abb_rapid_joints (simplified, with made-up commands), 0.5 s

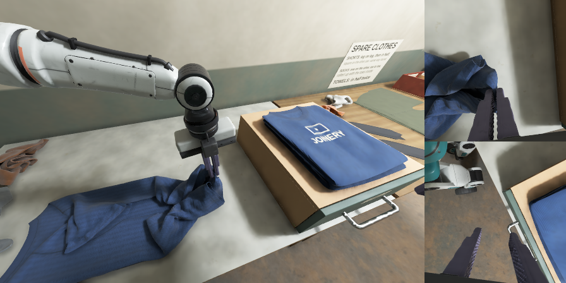R joints 168 80 -122 131 -49 115 -15, 232 -329 1087, 0 0 -100, 95 -31 0, 49. L joints 115 18 -107 105 110 -68 98, 400 -4 937, 4 -13 -99, 28 -95 14, 6. Torso joints 316. Base. Head 0 43. Camera 153 0 1290, 73 0 -68, 0 -100 0
T_ROB_R: MoveAbsJ [168.3,80.2,-121.8,131.4,-49.0,115.2,-15.1], v10, fine, tool0;
T_ROB_R: g_MoveTo 48.7;
T_ROB_L: MoveAbsJ [114.5,17.6,-107.1,104.7,109.9,-68.1,97.6], v10, fine, tool0;
T_ROB_L: g_MoveTo 5.9;
Set_torso [315.8];
Set_base [0.0,0.0,0.0];
Set_head [0.0,43.1];

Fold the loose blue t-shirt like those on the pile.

T_ROB_R: MoveAbsJ [168.3,80.2,-121.8,131.4,-48.9,115.2,-15.1], v10, fine, tool0;
T_ROB_L: MoveAbsJ [109.5,9.2,-110.4,98.0,106.3,-63.2,99.2], v150, fine, tool0;
T_ROB_L: g_MoveTo 7.2;
Set_head [-0.2,43.1];
